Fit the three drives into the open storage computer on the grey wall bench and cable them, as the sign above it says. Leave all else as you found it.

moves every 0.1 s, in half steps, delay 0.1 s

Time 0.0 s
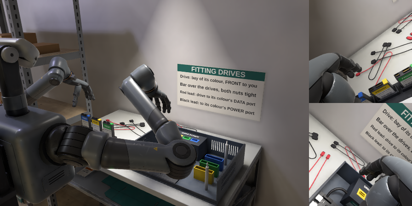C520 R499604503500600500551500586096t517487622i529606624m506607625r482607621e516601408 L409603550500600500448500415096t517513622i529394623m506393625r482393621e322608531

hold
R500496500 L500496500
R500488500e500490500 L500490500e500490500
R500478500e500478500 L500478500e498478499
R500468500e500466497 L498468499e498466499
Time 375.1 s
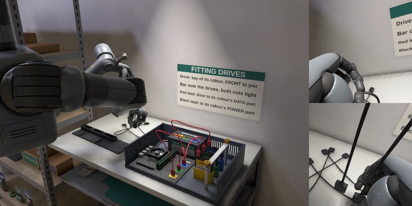C520 R471635546474595519567504574026t517526624i525568625m506568625r487540567e482558434 L469584551532595501479508403000t517462607i524449608m506455565r487458558e380597513

Rt500506500i500495500m500495500
Rt500505500i500495500m500495500
Rt500505500i500495500m500495500
Rt500504500i500495500m500495500
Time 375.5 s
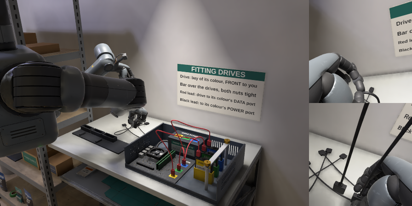C520 R471634546475595520570503571013t517532624i525562625m506562625r487540567e482559434 L469584551531595501479508403000t517462607i524449608m506455565r487458558e380597513

Rt500505500i499494500m500495500
Rt500503500i499494500m500495500
Rt501509497i500495498m500496498
Rt504528487i499487494m500488493r500500498
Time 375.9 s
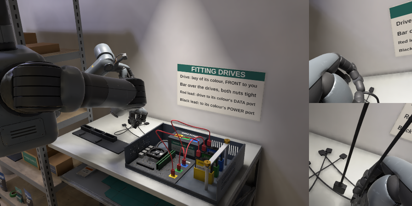C520 R471634546475595520570503571005t517535624i524557626m506557625r487540567e481559434 L469584551531595501479508403000t517462607i524449608m506455565r487458558e380598513

Rt507544474i498479489m500481488r500500497
Rt508546470i498475487m500478486
Ri498474486m500477485r500500497
Rm500477486r500500497
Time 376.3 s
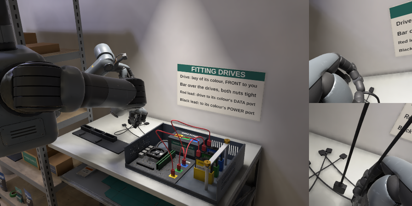C520 R471634546475595520570503571001t516538623i524557625m506556624r487540564e481559434 L469584551531595501479508403000t517462607i524449608m506455565r487458558e380597513

hold
R498500499r500500497
hold
hold
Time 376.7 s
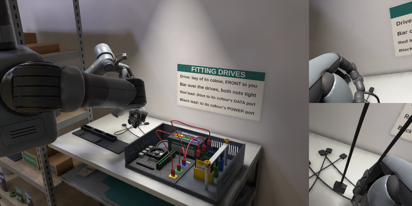C520 R471634546475595520570503571001t516539623i524557625m506557624r487540561e482559434 L469584551531595501479508403000t517462607i524449608m506455565r487458558e380597513

Rr500501498
hold
R514488493e515484495 L500500500498504499500
R540470481501502498500i498473486r500501498e538470480 L500500500498514499500
R565454471501504498500 L500500500500524500500
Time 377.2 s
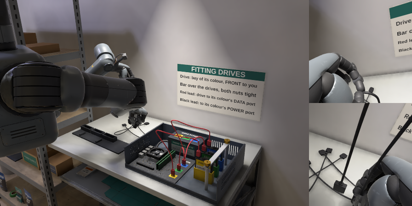C520 R472634546475595520570503571001t516539623i524557625m506557624r487541558e483558434 L469584551532595500478507403000t517462607i524449608m506455565r487458558e379598513

R575446465501504498500 L501498498502528501500
R580440463503504497500 L500500500500530500500
R580438463503504497500 L500500503500532500500e479492509
R570430468503504497500e542448457 L500500503500532500500
